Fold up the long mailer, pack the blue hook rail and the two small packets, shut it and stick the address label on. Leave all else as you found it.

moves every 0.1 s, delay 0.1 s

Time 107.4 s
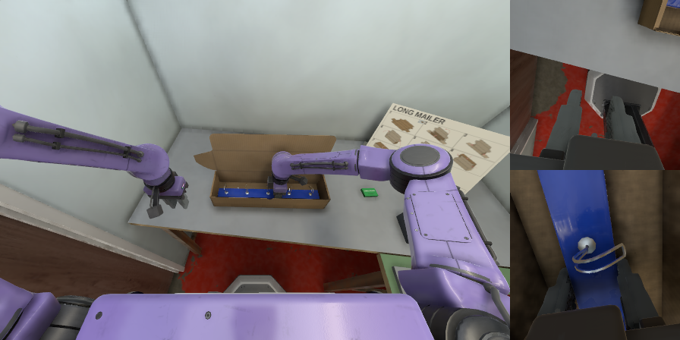C553 R523676342500600500503500600044e585579303 L437634311500600500600500497028e422513262 E500553

R500502500500500500516
hold
R500500500
hold
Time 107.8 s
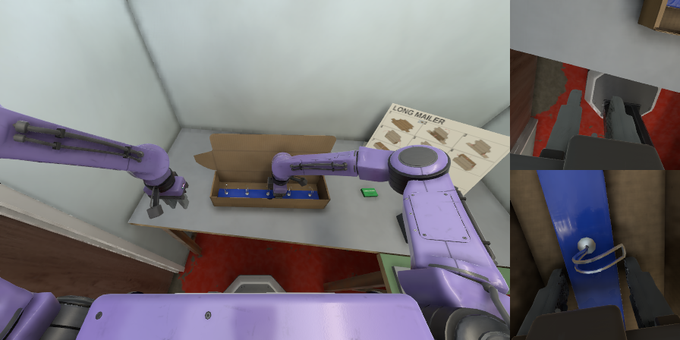C553 R523676342500600500503500600060e585579304 L438634311500600500600500497028e422513262 E500553

R500499500
R500494500
R500489500
R500490500
R500494499
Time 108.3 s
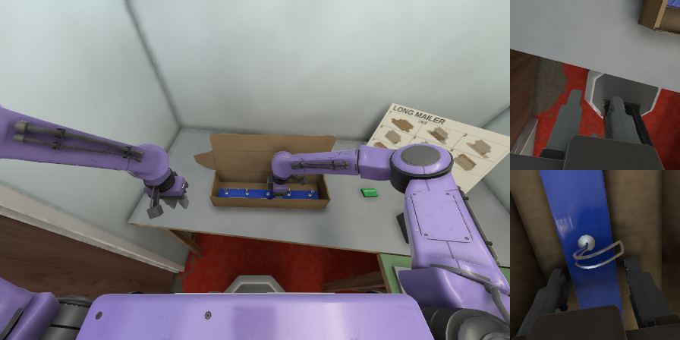C553 R523673342500600500503500600060e585577303 L437634311500600500600500497028e422513262 E500553

hold
hold
hold
R500479500
R500458499e509478495
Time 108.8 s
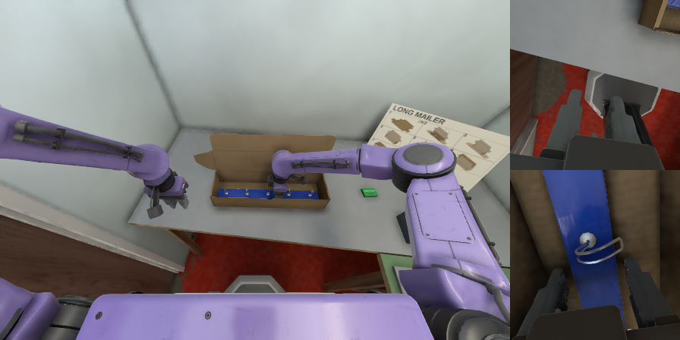C553 R523672341500600500503500600060e586576303 L437634311500600500600500497028e422513262 E500553

R500443496e513470492
R500445491e513472491
R500452488
R502458486500500500510
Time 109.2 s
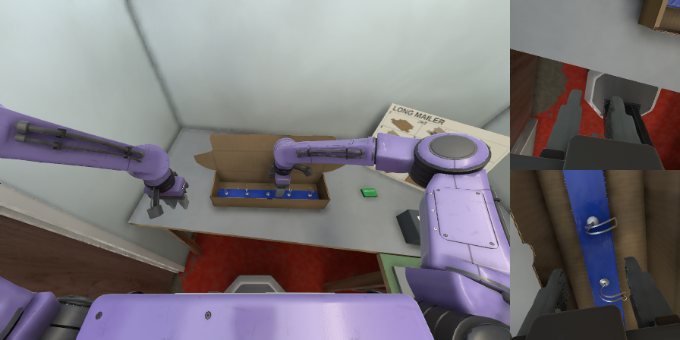C553 R523654340500600501503499600060e590566300 L437635311500600500600500497028e422513263 E500553

R515466481
R531471476499499500500e535484475
R549476474e548491465
R561480475e554498457
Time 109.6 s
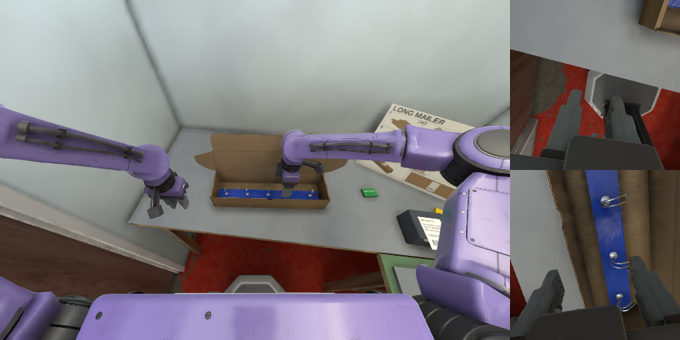C553 R534641331499600501502499600070e601560292 L438635311501600500600499497028e422513263 E500553

R568484481499499500500e554504452
R571489487499498499500e551511449
R572494494
R573499499
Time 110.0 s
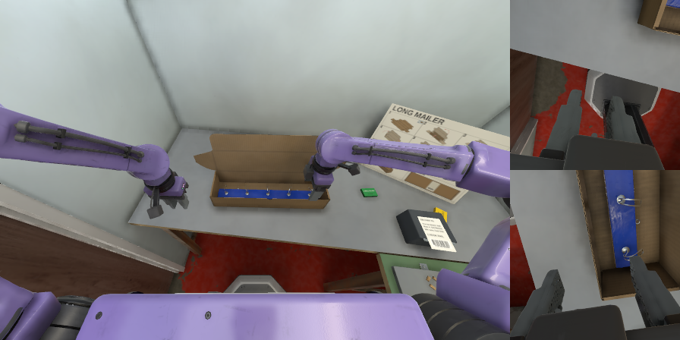C553 R558638327499600501500499600070e618563275 L437635311500600500600500497028e422513263 E500553

R573503505500499499500
R574507509
R573511513500498499500
R572514515
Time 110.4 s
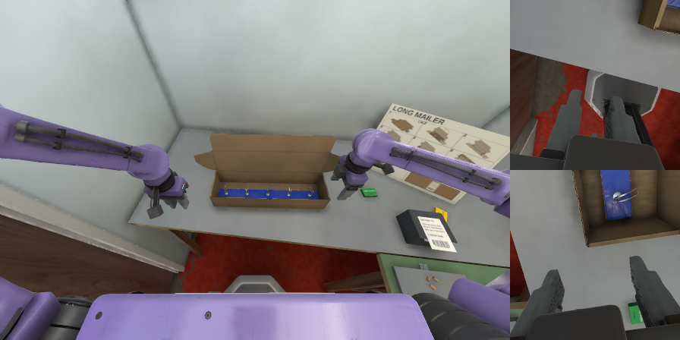C553 R579639329499600501499499600070e627569261 L437635311500600500600500497028e422513263 E500553

R570517518
R569520520499499499500
R568523522500499499500e501509500
R567527523500498499500
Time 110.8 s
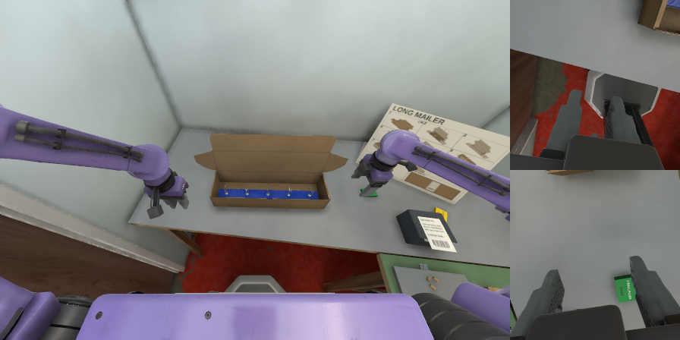C553 R606647337499600500497500600070e629572258 L437635311500600500600500497028e422513263 E500553

R564531523
R560534522
R549534518
R536529513
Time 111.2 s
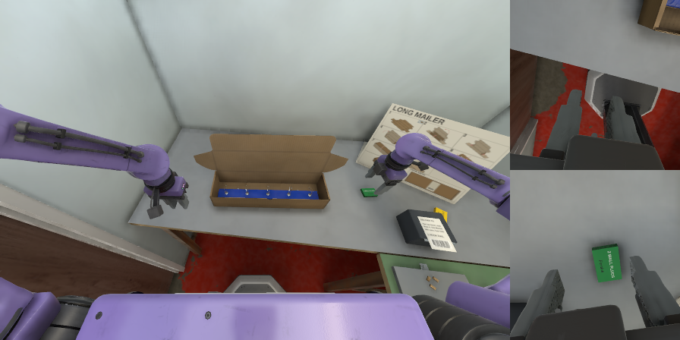C553 R623657343499600499496501600070e626574264 L437635311500600500600500497028e422513263 E500553

R520519507
R509509503
hold
hold
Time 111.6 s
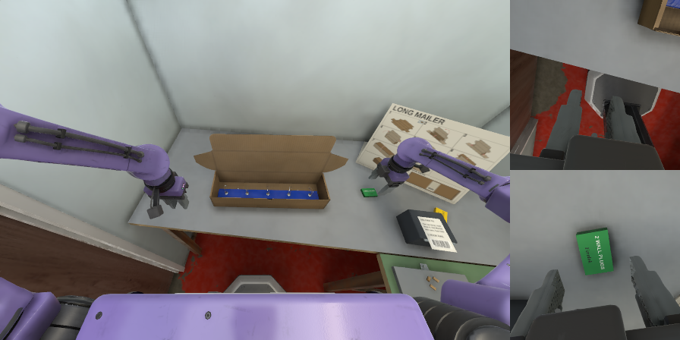C553 R628662345500600500496500600070e625576267 L437635311500600500600500497028e422513263 E500553

hold
R501511500
R501523500
R501534500500501500500
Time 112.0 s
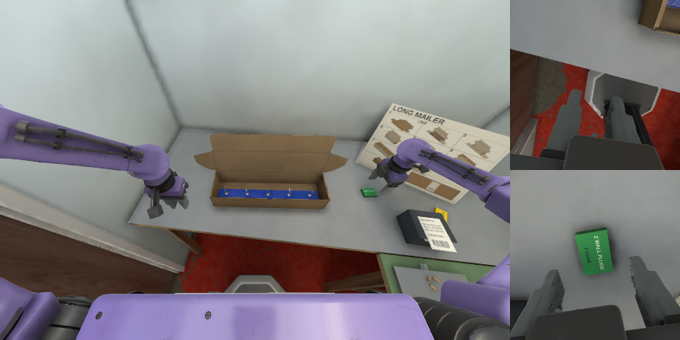C553 R629665345500600500496500600070e625576268 L437635311500600500600500497028e422513263 E500553

R500537500
R500531500
R500521500
R500510500e499508501
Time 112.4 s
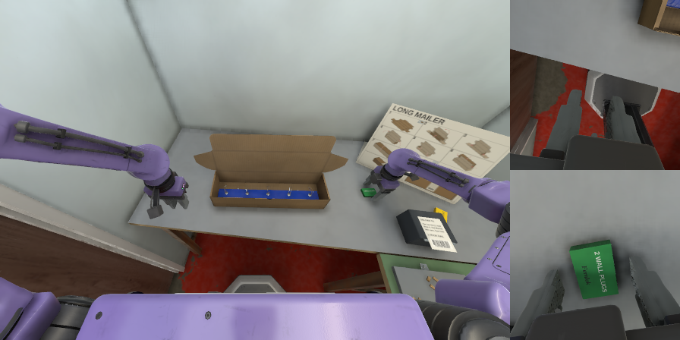C553 R629676345500600500497500600070e622580272 L437635311500600500600500497028e422513262 E500553

Re500504500
hold
hold
hold
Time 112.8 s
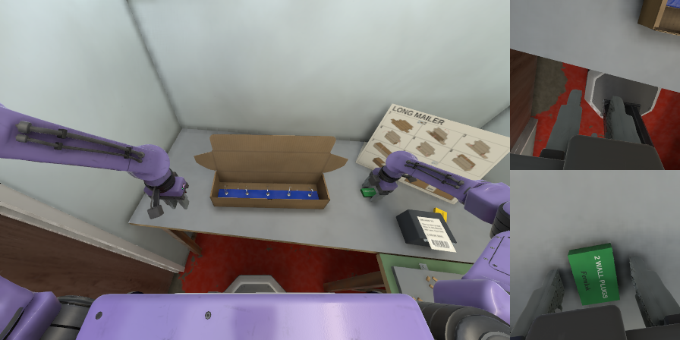C553 R629677345500600500497500600070e622581272 L437635311500600500600500497028e422513263 E500553

R500500500500500500462
hold
hold
hold
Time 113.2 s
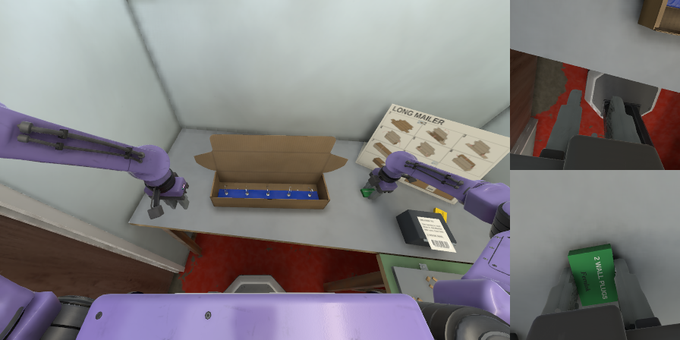C553 R629677345500600500497500600039e622581272 L437635311500600500600500497028e422513263 E500553

R500499500
R500496500
R500491500500500500490
R500481500
R500473500
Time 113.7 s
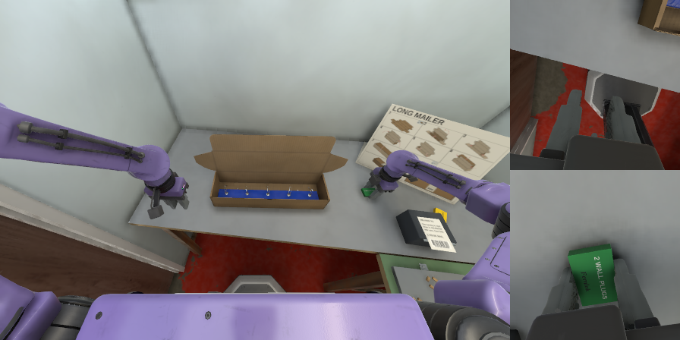C553 R629673345500600500497500600038e623580271 L437635311500600500600500497028e422513263 E500553

R500465500
R500464500
R499473500
hold
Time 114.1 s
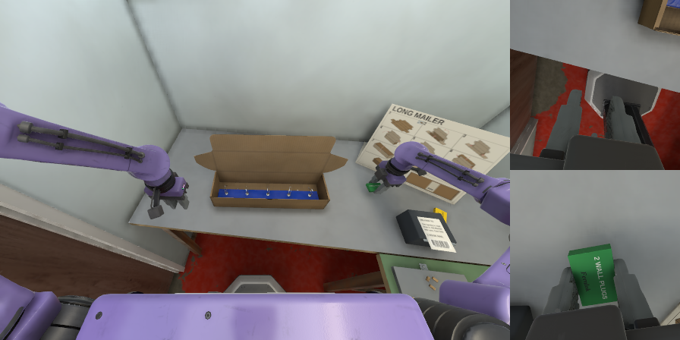C553 R629662345500600501497499600038e625576267 L437635311500600500600500497028e422513263 E500553

hold
hold
hold
hold
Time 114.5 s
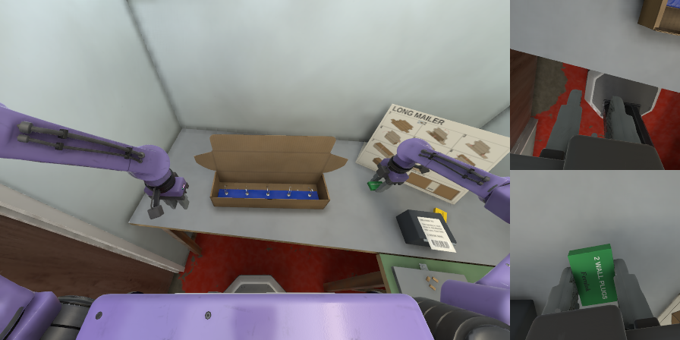C553 R629662345500600500497500600038e625576267 L437635311500600500600500497028e422513263 E500553

R487486495
R473473489
R456462483e510494476
R447462479500501500500e509497476
R441464477499502500500
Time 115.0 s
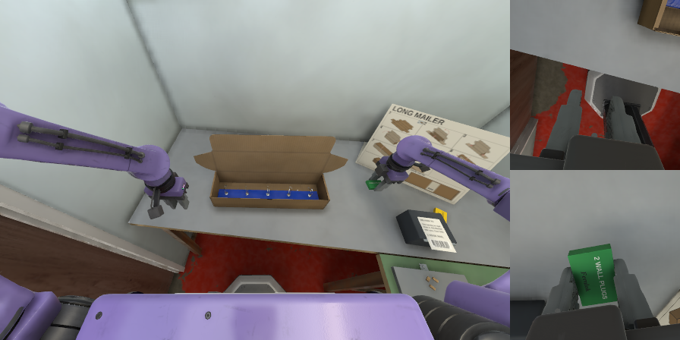C553 R617652341500600501498499600038e628574260 L437635311500600500600500497028e422513263 E500553

R438467478
R436472478499502500500
R434475479
R432479481499502501500
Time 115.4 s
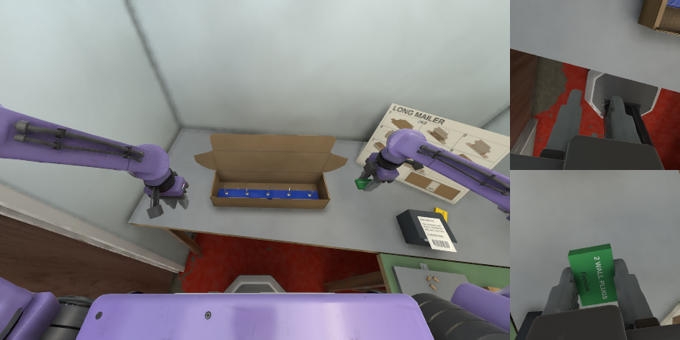C553 R598642334501600501500499600038e629572257 L437635311500600500600500497028e422513263 E500553

R431482483499502501500
R429489487e486483528
R428495492e481484536
R429507501499501501500
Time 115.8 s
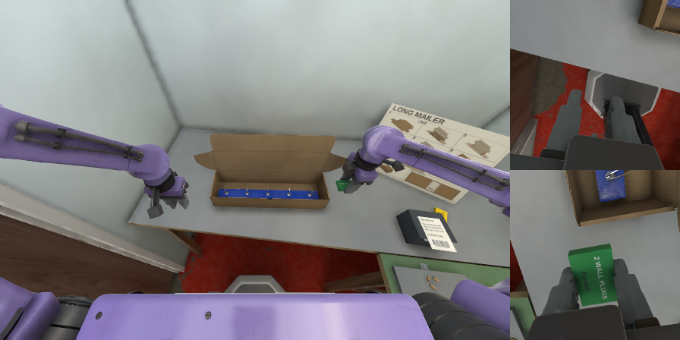C553 R571636329501600500502500600038e624566266 L437634311500600500600500497028e422513263 E500553

R434518509
R447529519
R461536525
R478542525
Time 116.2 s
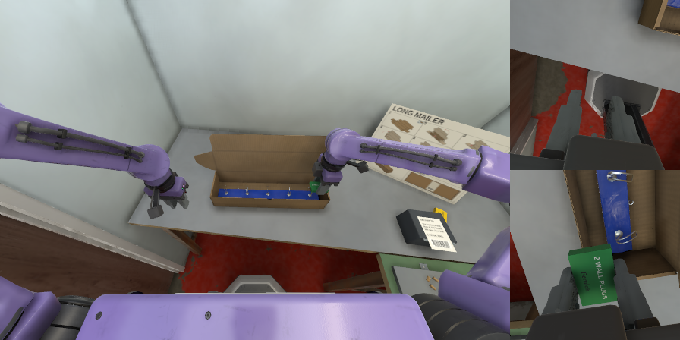C553 R553643332500600499503501600038e613563283 L438635311500600500600500497028e422513263 E500553

R491545521e482521523
R498546516e488523516
R501544512e490523513
R500541508e492520510
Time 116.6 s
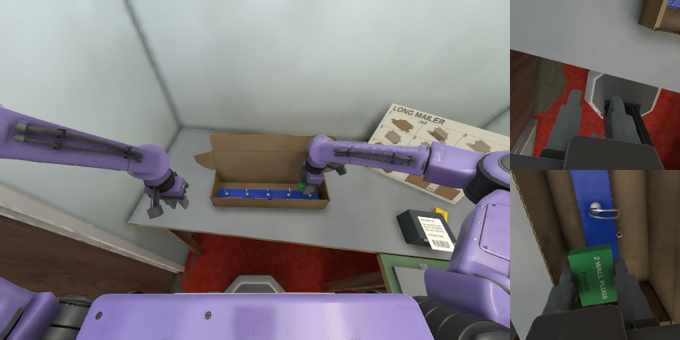C553 R549658339500600499503501600038e607570290 L437634311500600500600500497028e422513262 E500553

R500537504501500500500
R500529501
R501520500
hold
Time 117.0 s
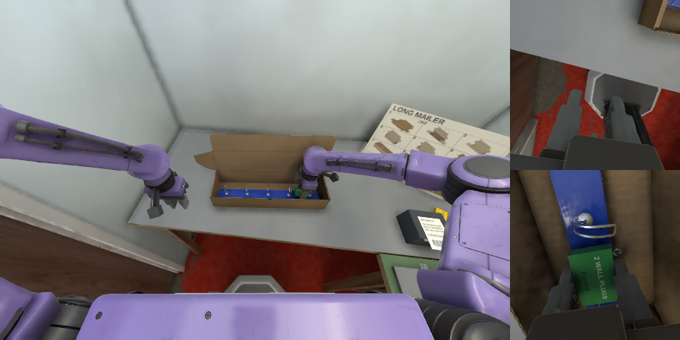C553 R549670341500600500503500600038e605575292 L438635311500600500600500497028e422513263 E500553

R500504500501500500516
hold
hold
hold
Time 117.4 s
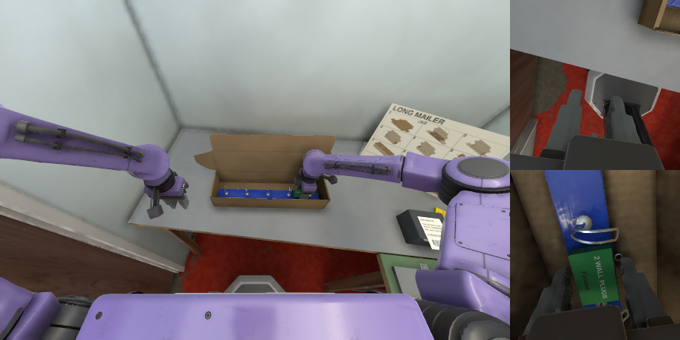C553 R549672341500600501503499600054e604575293 L437635311500600500600500497028e422513263 E500553

R500499499
R500494499
R501489500
R500489500
hold
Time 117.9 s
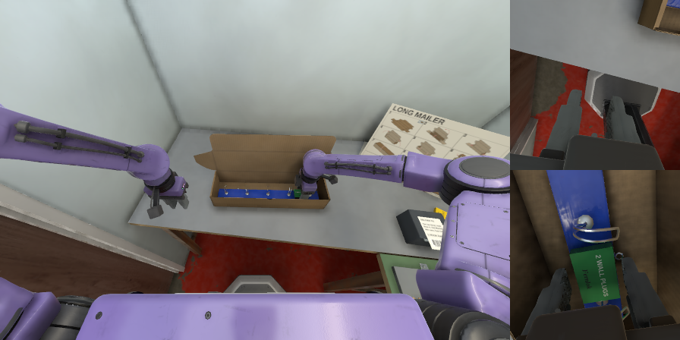C553 R549669341500600501503499600054e605574292 L437635311500600500600500497028e422513263 E500553

hold
hold
R500488500
R500475499e506491494
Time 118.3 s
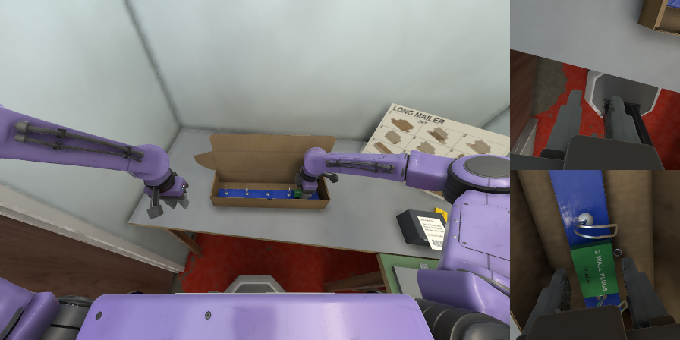C553 R549668341500600500503500600054e605573292 L437635311500600500600500497028e422513263 E500553

R500460496
R500455492
R500454489
R502459486499501500500
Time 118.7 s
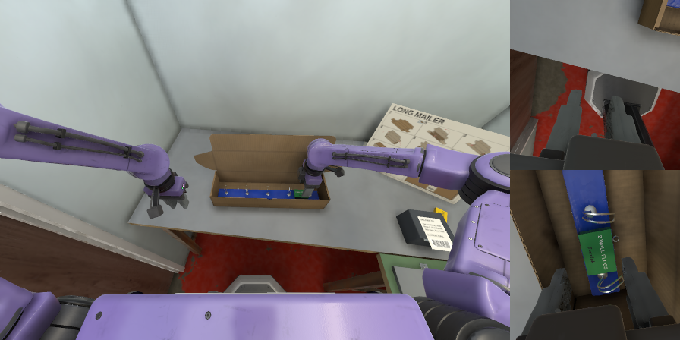C553 R549653339500600501503499600054e609567288 L437635311500600500600500497028e422513263 E500553

R512468479499509500500e518487478
R524476474499518500500e526493469
R540483472499527500500e533500459
R551487476499532500500e534505453
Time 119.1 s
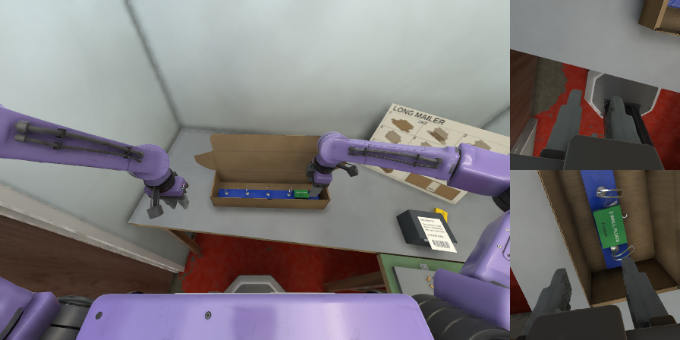C553 R556644331500600501520499598054e617563278 L438635311501600500600499497028e422513263 E500553

R559494481499535500500
R559501485499535500500
R553509485499532499500
R543513485499528499500
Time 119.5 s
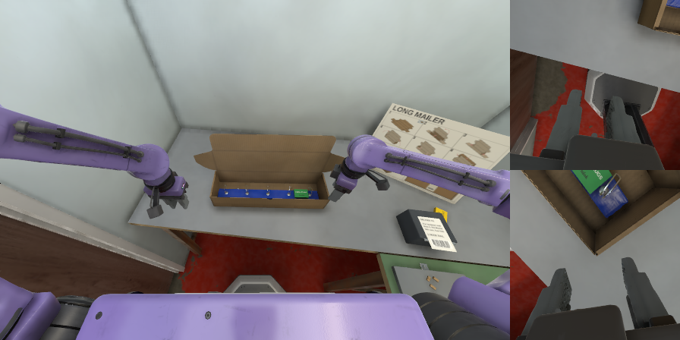C553 R575643325499600501557500582054e627568261 L437634311500600500600500497028e422513263 E500553

R528512488499518499500
hold
hold
hold
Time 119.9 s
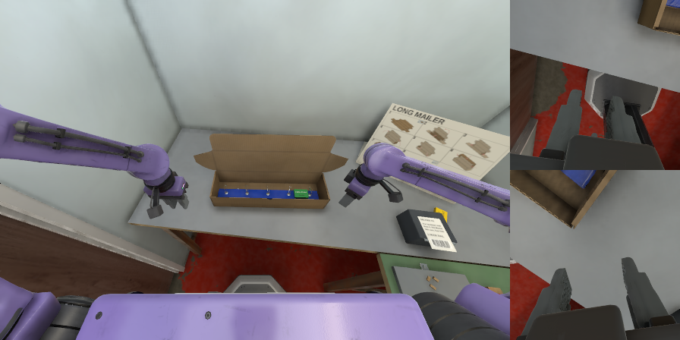C553 R582646322500600500569500572054e629572255 L437634311500600500600500497028e422513263 E500553

hold
B501500499
B510500495
B525500487
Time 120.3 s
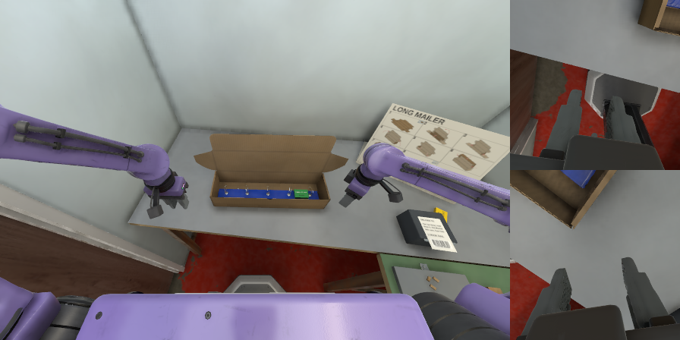C553 R582645322500600500569500572054e629572256 L437634311500600500600500497028e422513264 E500553

B539499480
B545499476
B541499479
B528500487
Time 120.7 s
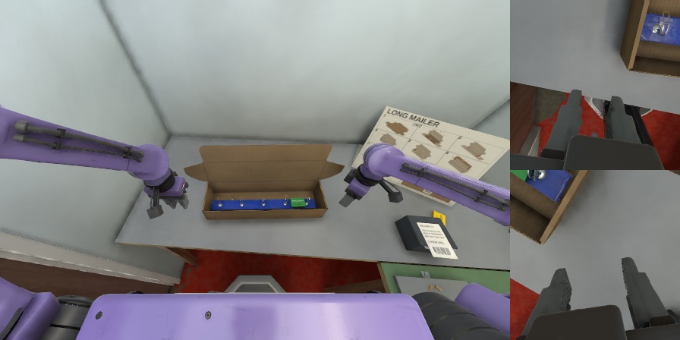C553 R582646321500600500569500572054e629571253 L437635310500600499600500497028e422513261 E500553

L500498495501500500500
hold
hold
hold
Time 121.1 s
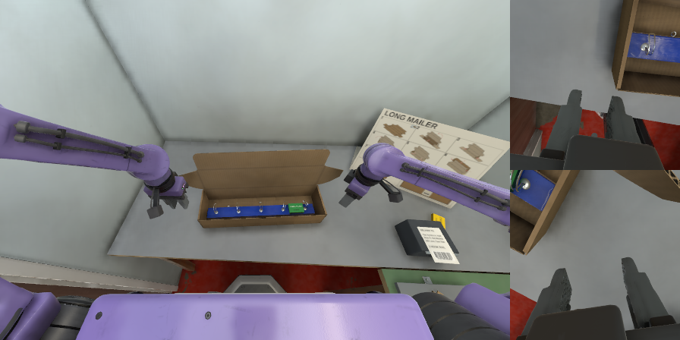C553 R583645323500600500569500572054e630572257 L438634312500600500600500497028e422513264 E500553

hold
hold
hold
hold
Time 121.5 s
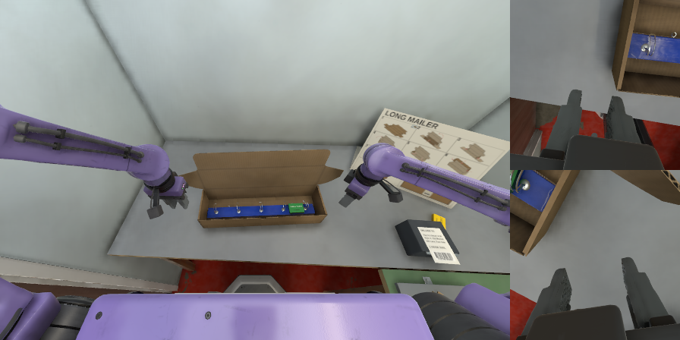C553 R582646322500600500569500572054e629572255 L437635311500600500600500497028e422513262 E500553

hold
hold
hold
hold
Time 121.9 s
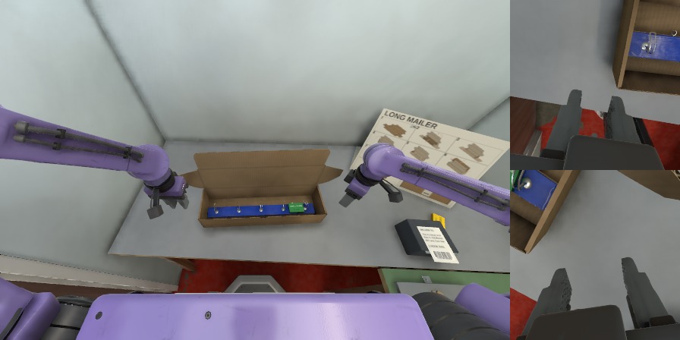C553 R582646322500600500569500572054e629572255 L437635311500600500600500497028e422513262 E500553

R521502501500500500516
R542504502
R564505502500503500500
R572504501500506500500
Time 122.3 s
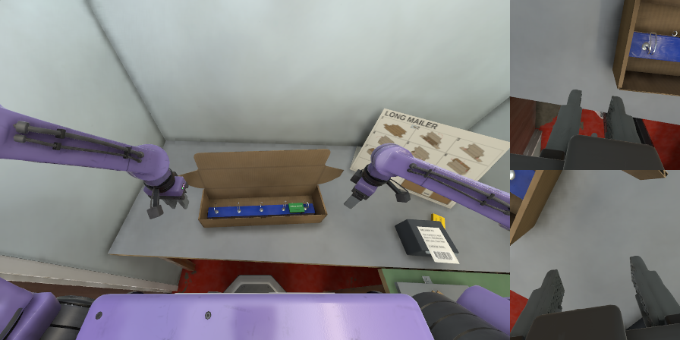C553 R597647323500600500570500571070e631575249 L438635311500600500600500497028e422513263 E500553

R577501499500514500500
R577499497500520500500
R577497495500525499500
R577496494500527499500
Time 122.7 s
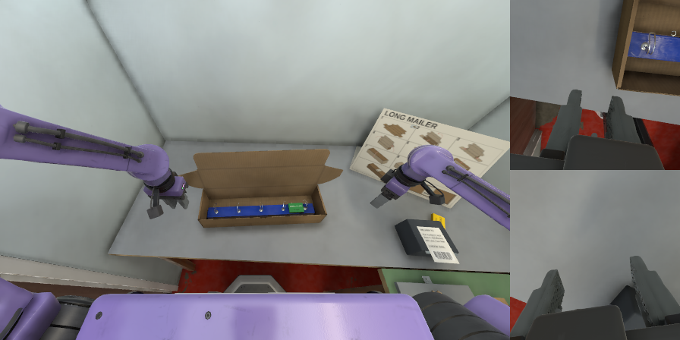C553 R620647322499600500582501557070e632582239 L437635311500600500600500497028e422513262 E500553

R578496492500529499500
R578496491500530499500
R578497489500531499500
R577499488500533499500
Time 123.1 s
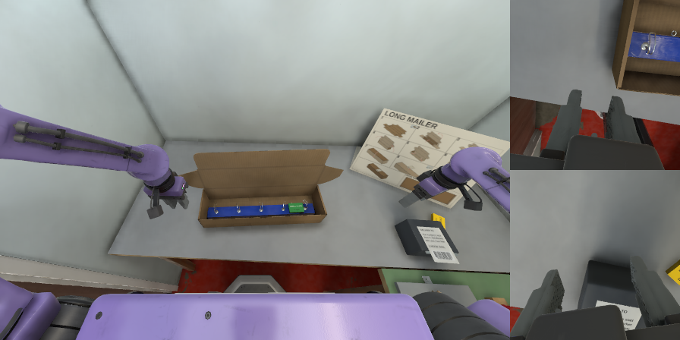C553 R647646319499600500597501525070e632585236 L437634311500600500600500497028e422513262 E500553

R576504487500535499500
R574511486499537499500
R569523486499540499500
R562532488500540499500
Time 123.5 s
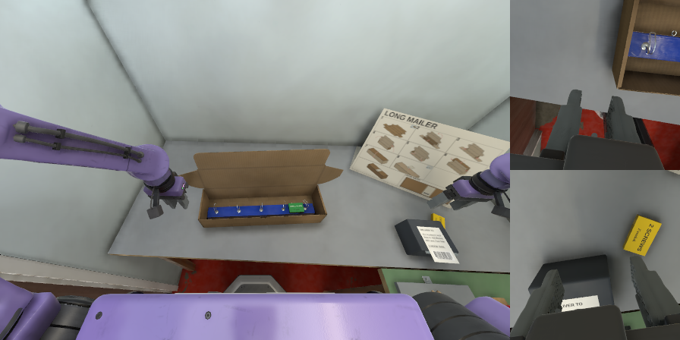C553 R672649314498600499598502482070e632581242 L437634311500600500600500497028e422513263 E500553

R548536491500534498500
R533533496501525498500
R517522499501514498500
hold
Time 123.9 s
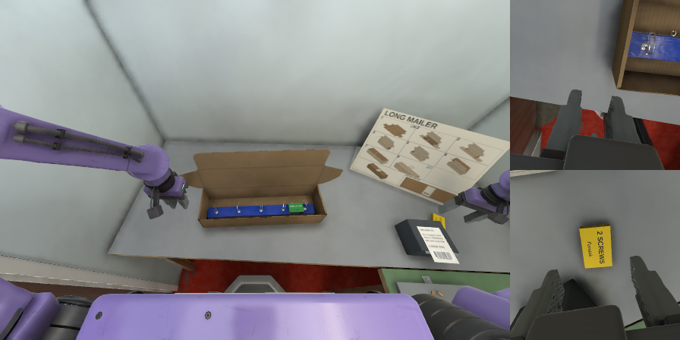C553 R685661311499600500587501451070e630578255 L437635311500600500600500497028e422513262 E500553

R502502501
hold
hold
R498511500499502500500
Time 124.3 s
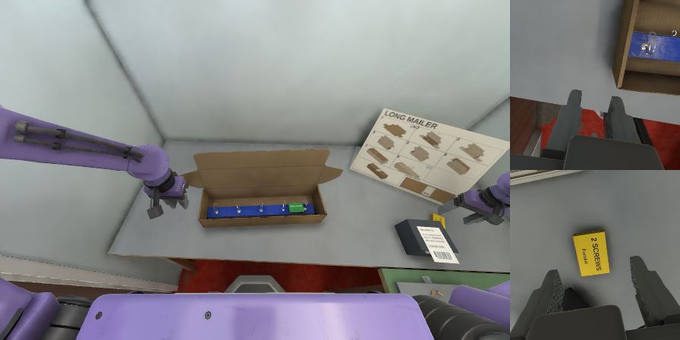C553 R686661311500600500586500449070e630578255 L437634311500600500600500497028e422513263 E500553

R496523500499504500500
R496534500
R498537500500503499500
R500530500
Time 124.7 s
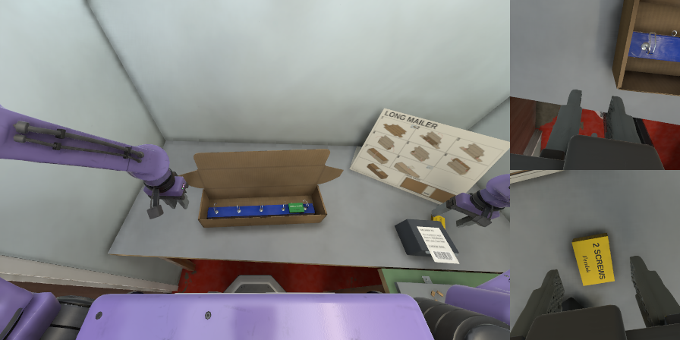C553 R685671311500600499584500446070e628581260 L437634311500600500600500497028e422513262 E500553

R500521500
R500510500
hold
hold
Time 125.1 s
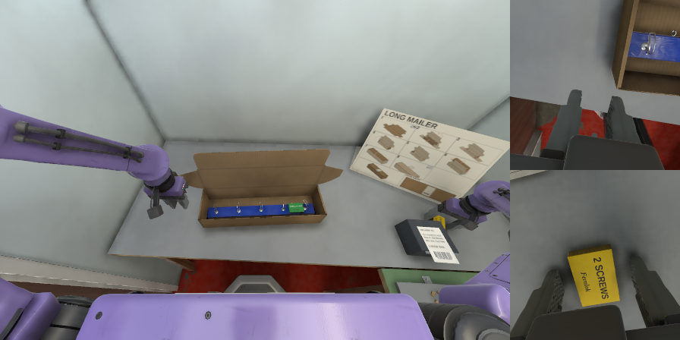C553 R685677311500600499584499446070e627584263 L437634311500600500600500497028e422513262 E500553

hold
R500499500500500500462
hold
hold
R500500500
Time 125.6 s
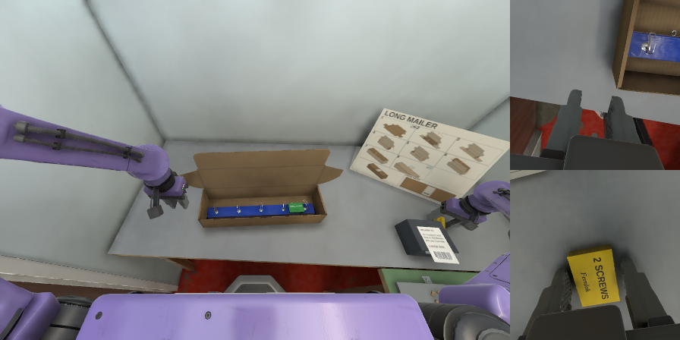C553 R685677311500600499584499446039e627584263 L437635311500600500600500497028e422513262 E500553

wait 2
R500498500500500500490
R500494500
R500486500
R500477500
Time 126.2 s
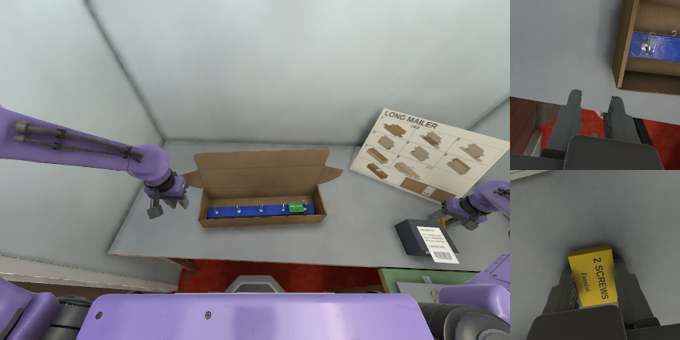C553 R685675311501600499584499445038e627583262 L437635311500600500600500497028e422513262 E500553

R499468500
R500463499
R499468499
R500480499
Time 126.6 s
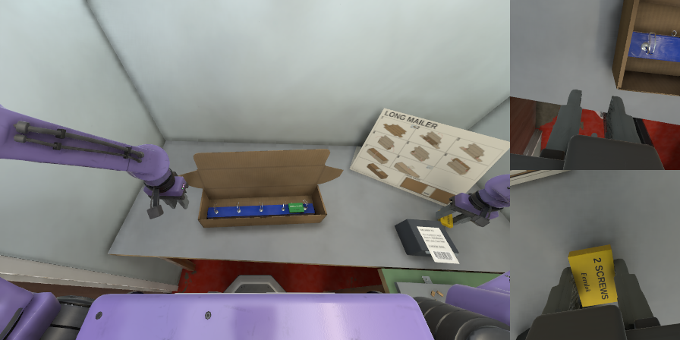C553 R685663311501600500584499446038e630578255 L437635311500600500600500497028e422513263 E500553

hold
R500499500
hold
hold
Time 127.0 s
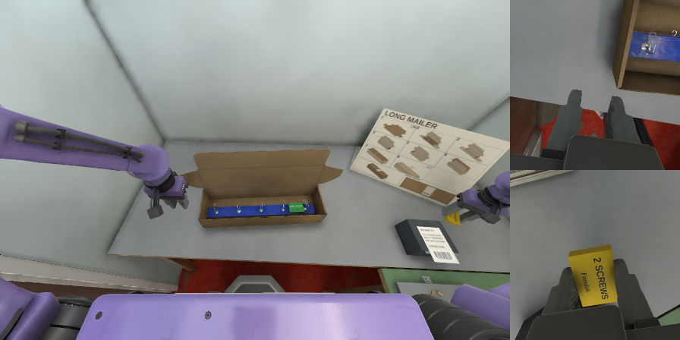C553 R685661311500600499584499446038e630577255 L437635311500600500600500497028e422513262 E500553

R502488506500498500500e500500504
R501477512500494500500
R489468514500486501500
R473467510500479501500
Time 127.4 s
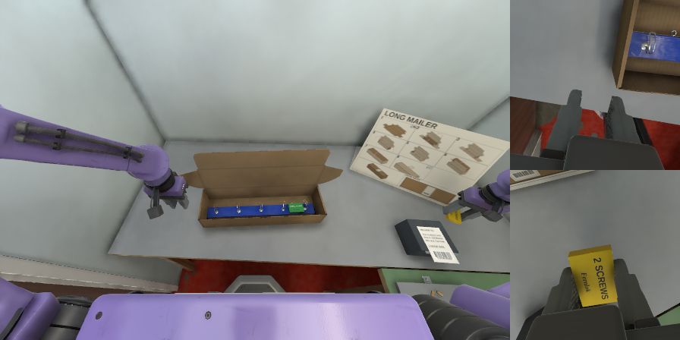C553 R685657313500600499586499449038e629577255 L437635311500600500600500497028e422513263 E500553

R458470505500475500500
R452474501500475500500
R453481498500478500500
R459488497500482500500
